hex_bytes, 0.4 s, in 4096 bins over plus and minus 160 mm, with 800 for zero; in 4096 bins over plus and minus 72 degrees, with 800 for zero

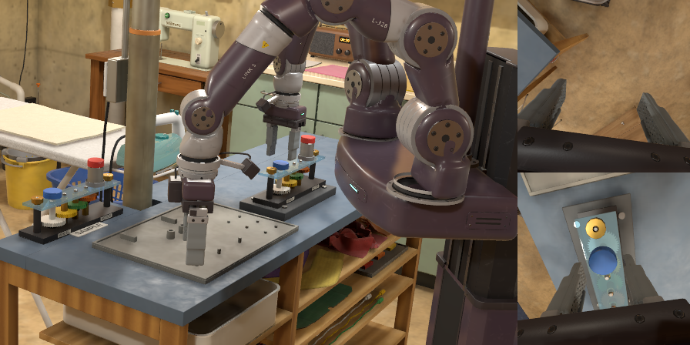R 104 567 2069, 0 100 0, -86 0 51, 50. L -64 532 1323, 0 100 0, 13 0 -99, 94. Base. Camera 712, 2 29 96, 100 -8 0

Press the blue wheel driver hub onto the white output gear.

8067F74B080080080078C800800800800800800000800800800
